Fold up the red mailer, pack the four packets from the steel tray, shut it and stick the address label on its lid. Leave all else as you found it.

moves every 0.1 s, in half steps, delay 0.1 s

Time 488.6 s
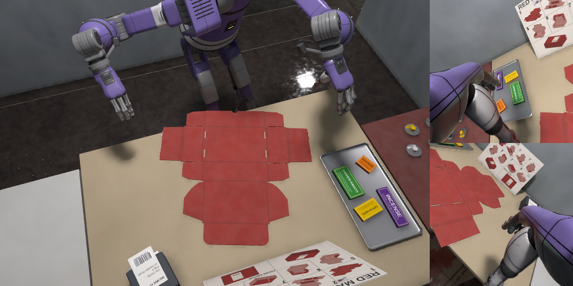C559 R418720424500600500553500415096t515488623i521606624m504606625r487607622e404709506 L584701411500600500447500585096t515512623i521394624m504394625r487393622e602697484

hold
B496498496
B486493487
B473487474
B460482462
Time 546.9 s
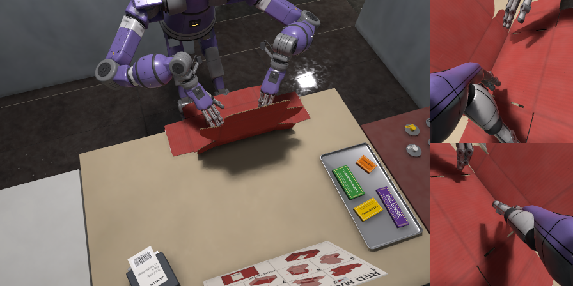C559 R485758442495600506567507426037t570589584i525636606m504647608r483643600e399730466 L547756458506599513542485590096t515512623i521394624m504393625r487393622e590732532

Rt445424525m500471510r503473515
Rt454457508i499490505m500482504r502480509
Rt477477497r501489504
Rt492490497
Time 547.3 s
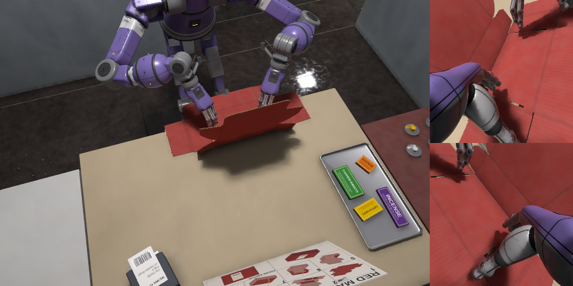C559 R485758442495600506567507426096t528497626i521609623m504609625r487611620e399730466 L547756458506599513542485590096t515512623i521394624m504393625r487393622e590732532

Rt493494498
hold
hold
R484496506496488491500t498512501i500494501m500493500r500493500e462492517 L494498492496512499500
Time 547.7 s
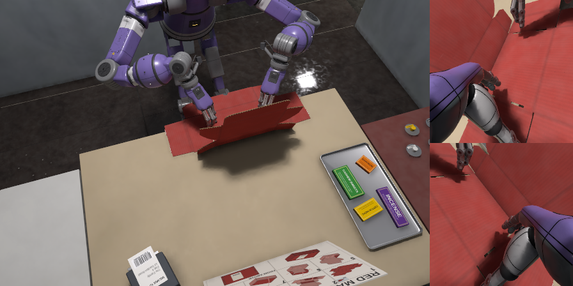C559 R485758442495600506567507426096t517488623i521606624m504606625r487607621e399730466 L547756458506599513542485590096t515512623i521394624m504393625r487393622e590732532

R468492512493476481500t499517501i500489501m500488500r500488500 L488496484492524500500
R459490514489470478500t500516501i500488501m500487501r500487500 L485496479490530499500
R461490514489470478500t500507500i500488500m500487500r500487500 L487498480492530500500
R463492513489470478500t500503500i500493500m500493500r500494500 L487498480492530500500
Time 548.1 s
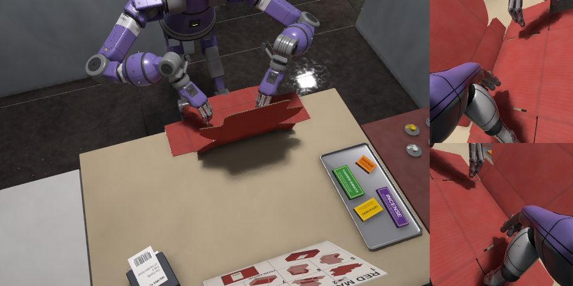C559 R480756443505600501577497436077t515503624i521595625m504595625r487596621e387729472 L545755455508599508554489584096t515512623i521394624m504393625r487393622e589733530

R461494514490470477500t500511500m500498500r500495500 L487498480490530499500
R459494514492470477500t500504500i500498500m500498500 L487496480490530499500
R461492514492470477500t500505500i500497500r500496500 L487498480492528500500
R461492512489470478500t501513499i499490500m500494500 L489498480492528500500
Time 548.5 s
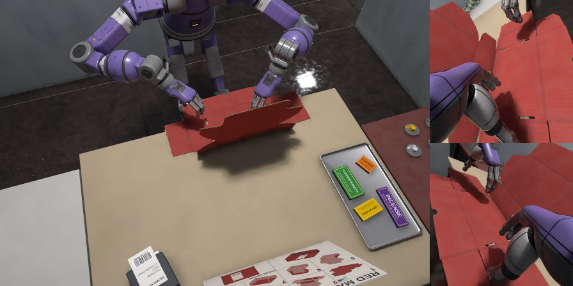C559 R472755446521598496587480455062t515512624i521588625m504589625r487588621e372724484 L542755451509600499571494571096t515512623i521394624m504393625r487393622e588733527

R461494512489470478500t500499500i500499500m500499500 L487498480490530499500
R461494512490470477500t500495500i500499500m500498500 L487498480490530497500
R467498516492470477500i500502500 L487500480492528498500
R477506525492472475500 L490506483492526500500
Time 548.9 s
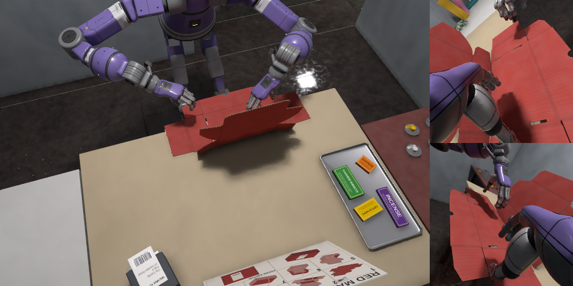C559 R465753449537593495590463476056t515513624i521584625m504585625r487585621e363716495 L540755446509599491584498554096t515512623i521394624m504393625r487393622e585734523

R491516535491474473500 L491512485494524500500
R512534549492480469500 L494520490496516499500
R531550562494486467500 L496528493496508499500
R547562573498492468500 L497536497498504499500
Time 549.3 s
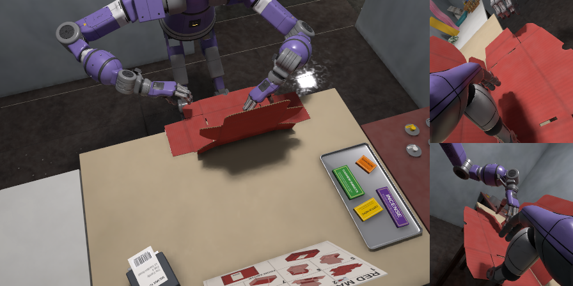C559 R463756456555584498583445495060t515510624i521584625m504584625r487585621e360716500 L538757443507599485592499540096t515512623i521394624m504393625r487393622e583735520

R556562571498496470500e524610544 L500536500
R562554554499498473500e539628550 L500536500
R563542529500500477500e548614536 L500534500
R562522502500502485500 L500530500
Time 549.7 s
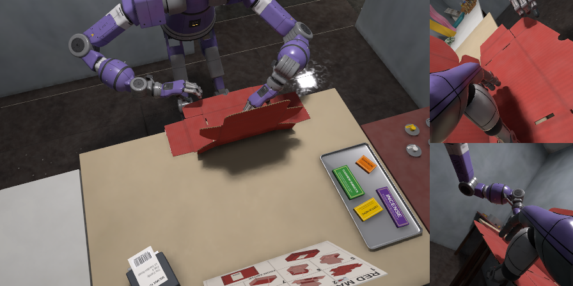C559 R475768470572570499570428498060t515509624i521584625m504584625r487585621e364737508 L537764443507599485592499538096t515512623i521394624m504393625r487393622e582738522

R558508482498502491500 L500526500
R557500474500502494500 L502522501
R552502475500504494500 L502524501500500500500
R536502483 L502524501i500501501
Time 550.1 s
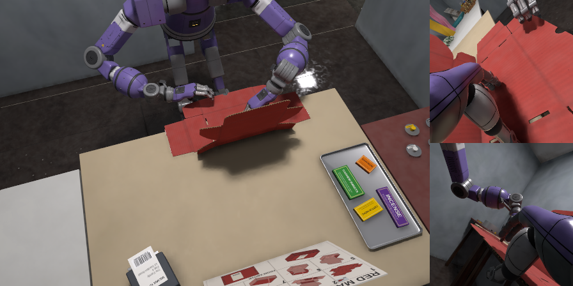C559 R487770468578563498563422498060t515509624i521584625m504584625r487585621e374750506 L537768443506598484592500538096t515512623i521394624m504393625r487393622e582740523

hold
hold
Rt498503501
Rt498504501 Lt502498501
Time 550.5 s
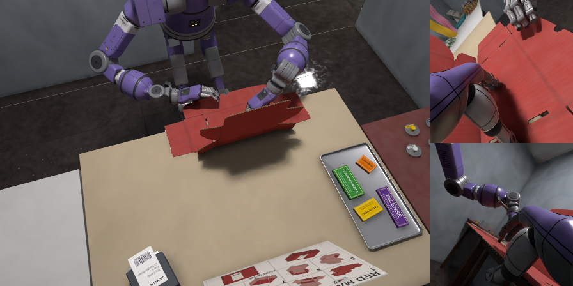C559 R492770466579562496562421497062t516507624i521584625m504584625r487585621e378753505 L537769442505598482592502538096t514513622i521395624m503393625r487393622e582740524

hold
Rt498506500 Lm501501502
hold
Rt498506500e509512506 Lt502498501
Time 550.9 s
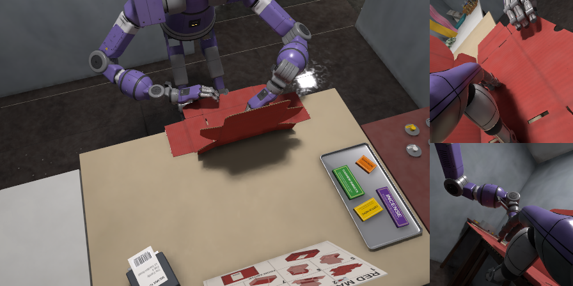C559 R491770466579562496562421497062t516508624i521584625m504584625r487585621e377753505 L537769442505598482592502538096t514513623i521395624m503394625r487393622e582740524

Re516524519 Li500499500
Re520530524
R503492495e518524517 Lt503497501m502500501
R505466491502500509500t498505501e498490485
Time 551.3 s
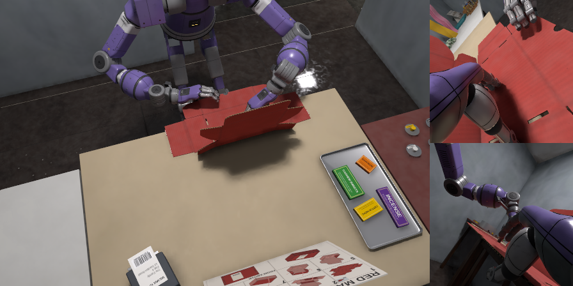C559 R491770466579562496562421497060t515509624i521584625m504584625r487585621e380757509 L537769442505598482592502538096t514513623i521395624m503394625r487393622e582740524

R508444486501502519500
R511436480503506528500
R514444477504508530500 Lm502501501
R515450475504512532500t499505500e498432421
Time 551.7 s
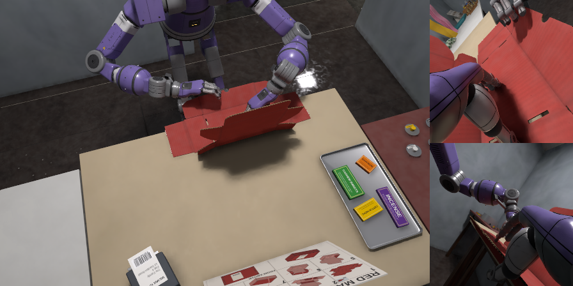C559 R493761464569572495572431493059t514510625i521584625m504584625r487585621e377748500 L537768442505598482592502538096t515513623i521395624m504393625r487393622e582740524

R516462471504516532500e523478446 Li501498499
R515472467506520531500t499503499 Lt502497501
R516480463506522531500
R516486463507522529500t499502499
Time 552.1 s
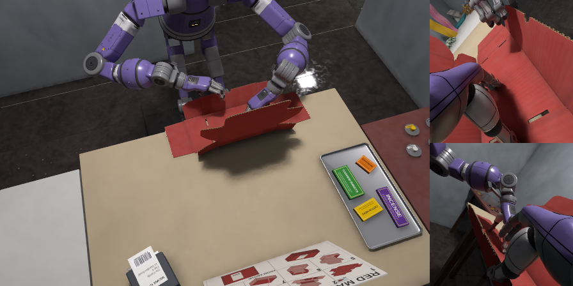C559 R495754458551586491584448482058t515511625i521584625m504584625r487585621e380741487 L537768442506598482592502538096t515513623i521395624m504393625r487393622e582740524

R515490460507524527500 Lt502496501
R515494460509524527500t498502500
R515498459509524527500
R514504454510524525500t496503500 Lt502495501i501497499m503502501
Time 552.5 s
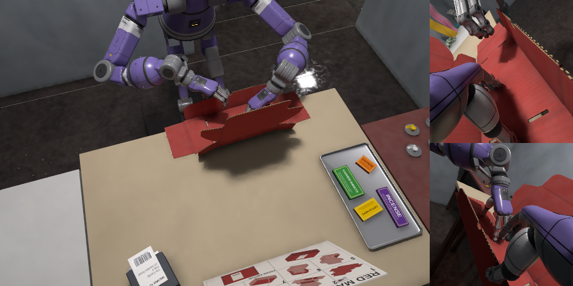C559 R498753450531594489587467465061t517508624i521584625m504584625r487585621e391743478 L537768442506598482592502539096t515513623i521395624m503393625r487393622e582740524

R513508452510526523500t495505500
R513514450510526523500 Lt502494501
R513520450511526522500t494505500
R513528450510522517500 Lm503504501
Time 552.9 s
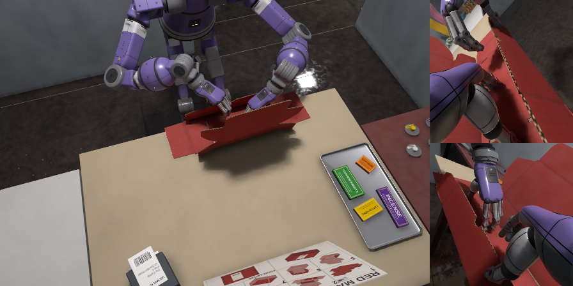C559 R500755441514599492583484447061t517508625i521584625m504584625r487585621e403741470 L538768442506598482592501539096t516512623i521393624m503392625r487393622e582740523

R509528457507516512500t494505499 Lt502496501
R505520474504508507500t494505499 Lt501497501m504505502
hold
R499506496 Lm504506502
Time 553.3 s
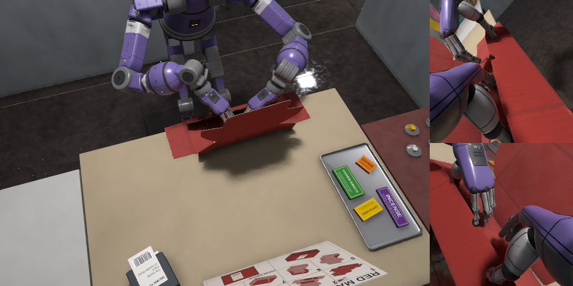C559 R501758435506600496578493437061t516509624i521584625m504584625r487585621e411740466 L538768442506598482592501539096t516512623i521393624m503392625r487393622e582740523

Rt494506500 Li500499500
Lt501496501i500499500
Li500501500
Li500501500m504506501
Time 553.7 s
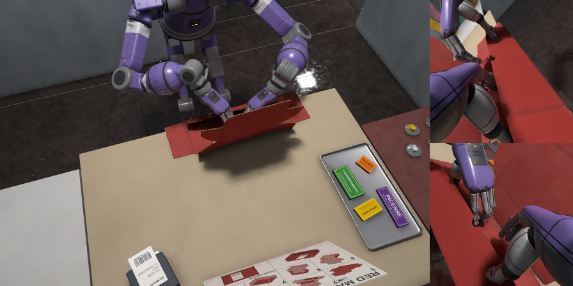C559 R501758435506600496578493437060t515509625i521584625m504584625r487585621e411740466 L537768442506598482592502539096t516512622i521393624m504393625r487393622e582740523

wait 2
Rt495505499
Lt501495501m504506502
hold
Li501498499
hold
Lm504507502
hold
Li500497499
hold
Rt496506500 Lt500496501
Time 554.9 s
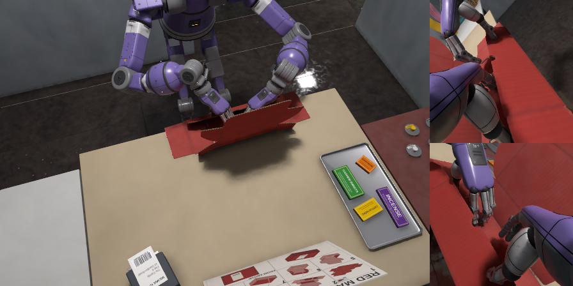C559 R501758435506600496578493437060t514509624i521584625m504584625r487585621e411740466 L537768442506598482592502539096t515512623i521395624m504393625r487393622e582740523

Lm504508501
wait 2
Li501500500m504508502
Li500501500
hold
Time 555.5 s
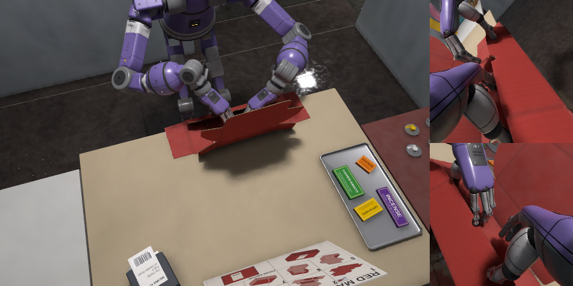C559 R501758435506600496578493437060t515509624i521584625m504584625r487585621e411740466 L537768442506598482592501539096t515512622i521393624m504393625r487393622e582740523

Rt497505500
Lm504508502
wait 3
Rt497505499 Lt500495501i501498499m504508502
hold
Li501497499
hold
Li500497498m503509502
hold
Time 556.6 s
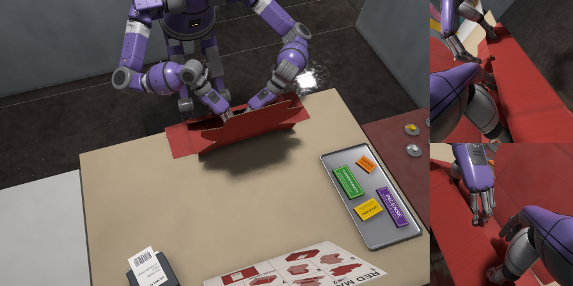C559 R501758435506600496578493437060t515509624i521584625m504584625r487585621e411740466 L537768442506598482592502539096t515512623i521394624m504393625r487393622e582740524

hold
Rt497505500 Li501497498
Li501496498
Li501495498m504510502
hold
Li500495497
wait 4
Lm503511501
hold
Li501495497
hold
R498504501500496500500 Lm503510502
R492490521496486493500
R484476543491472487500t498505500
R470468556490466485500
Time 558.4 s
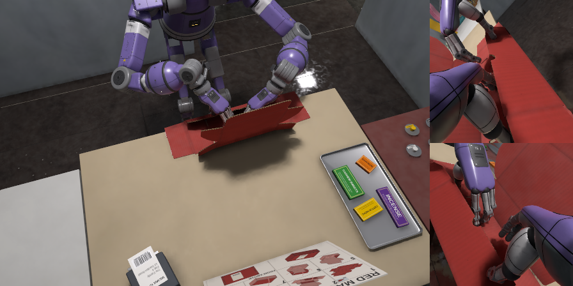C559 R501757436508600495580491440058t514511624i521584625m504584625r487585621e410740467 L537768442506598482592501539096t515512623i521392623m504394625r487393622e582740523

R458464555493470486500t500502500i500497500m500497500r500497500
R440452530503488490500t501499500i500495500m500495500r500495500 Lm503510503
R427444501514506495500t501498500i500495500m500495500r500495500 Lt501496500
R432458467525516492500t501500500i500499500m500499500r500495500
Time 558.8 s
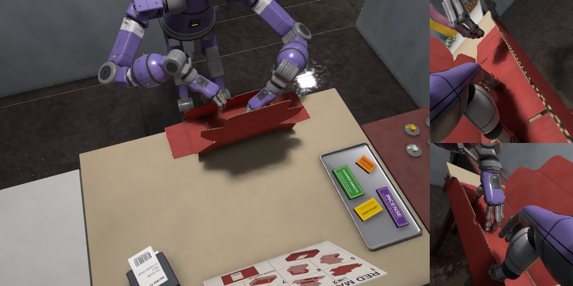C559 R493748446518598492587480455053t514513624i521581625m504581625r487583621e396738471 L537768442506598482592501539096t515512623i521392623m504394625r487393622e582740523

R439480442533522484500t501509500i500496500m500499500 Li499500500
R446496430538524481500t500502500i500498500m500498500 Li500501501
R449500426539526479500t500504500i500497500m500498500 Lm502509502
R452502425537526479500t501513498i500491499m500494499 Li500501500
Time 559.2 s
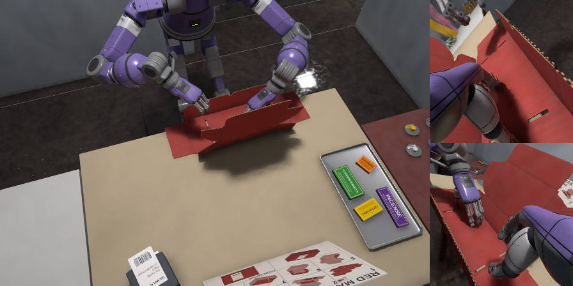C559 R480742437527596509578484439046t515518624i521577625m504579625r488578621e387734474 L537768442506598482592502539096t515511622i521393624m505394626r487393622e582740524

R452504425537526479500t500501500i501500500m500499500
R456506424534526480500t500497500i500502500e498498499
R460510417533526478500e508500494 Lm502508502
R476522411525528476500
